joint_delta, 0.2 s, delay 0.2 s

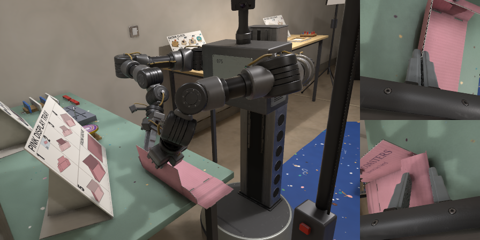R joints 95 22 -95 113 -56 -35 3, 588 -16 60, 60 42 -68, 0 -86 -52, 30. L joints 105 24 -112 63 -55 50 -124, 648 147 88, -10 -60 -79, -99 0 13, 1. Torso joints 623. Base. Camera 1030 733 533, -57 -71 -40, -75 65 -9

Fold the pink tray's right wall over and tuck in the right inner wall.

R575344428432357551599500 L495538536573518422520499 B500500500
